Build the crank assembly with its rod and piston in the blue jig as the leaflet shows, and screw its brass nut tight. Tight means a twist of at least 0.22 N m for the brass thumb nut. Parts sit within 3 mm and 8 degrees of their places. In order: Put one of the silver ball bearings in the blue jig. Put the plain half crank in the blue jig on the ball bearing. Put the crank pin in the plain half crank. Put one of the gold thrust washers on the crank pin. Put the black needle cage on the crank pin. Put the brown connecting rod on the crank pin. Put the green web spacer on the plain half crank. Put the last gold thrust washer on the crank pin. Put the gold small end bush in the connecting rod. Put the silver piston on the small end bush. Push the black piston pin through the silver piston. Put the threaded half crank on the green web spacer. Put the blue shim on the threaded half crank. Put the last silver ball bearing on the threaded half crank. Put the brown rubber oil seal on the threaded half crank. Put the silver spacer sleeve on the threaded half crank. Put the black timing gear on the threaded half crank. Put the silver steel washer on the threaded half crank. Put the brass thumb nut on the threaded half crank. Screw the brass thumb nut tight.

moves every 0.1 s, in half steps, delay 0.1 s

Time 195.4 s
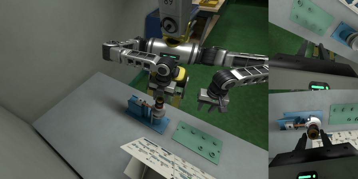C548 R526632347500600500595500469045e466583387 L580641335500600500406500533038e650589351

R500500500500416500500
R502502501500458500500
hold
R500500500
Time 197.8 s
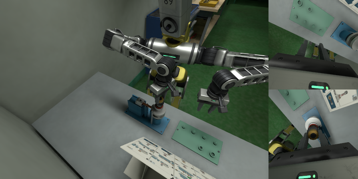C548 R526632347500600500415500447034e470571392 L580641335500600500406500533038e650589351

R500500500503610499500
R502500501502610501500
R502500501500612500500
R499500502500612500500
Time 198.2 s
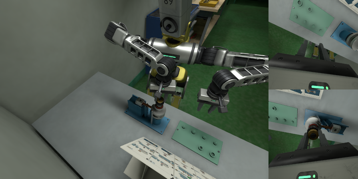C548 R526632347500600500403500525034e474565395 L580641335500600500406500533038e650589351

R500500500501610498500
R500500500501610498500e531468518
R500500500500596500500
R500500500500570500500
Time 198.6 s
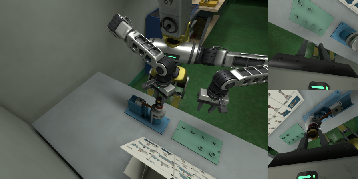C548 R526632347501600500450500587034e479559399 L580641335500600500406500533038e650589351

R499500502502548501500
R499500502502534501500
R499500502500524500500
hold
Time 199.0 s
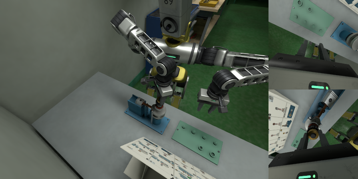C548 R526632347500600500480500598036e483556400 L580641334500600500406500533038e650589351

hold
R496500502502490501500
R496500502502478501500
R498500503500472500500
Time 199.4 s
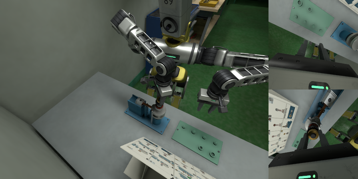C548 R526632347501600500478500598035e482555401 L580641335500600500406500533038e650589351

R497500501499472502500
R498500499499482502500
hold
R500498500500498500500
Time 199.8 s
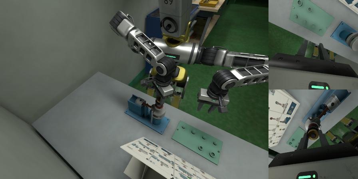C548 R526632347500600500464500593035e481557400 L580641335500600500406500533038e650589351

hold
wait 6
R498498499500504500500
R498498499500510500500
hold
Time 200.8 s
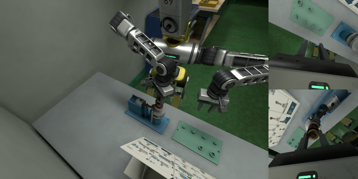C548 R526632347500600500464500593035e481557400 L580641335500600500406500533038e650589351

R498498499500504500514
R498498499500500500511
hold
hold
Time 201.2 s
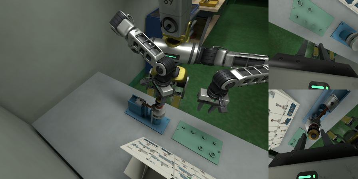C548 R525632347500600500467500595046e481556400 L580641335500600500406500533038e650589351

R502498501
R502486501
R500470500
R497448501
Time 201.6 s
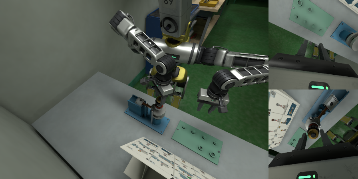C548 R525630347500600500467500594046e481556400 L580641335500600500406500533038e650589351

R492434507
R476442518
R457458531
R438476543
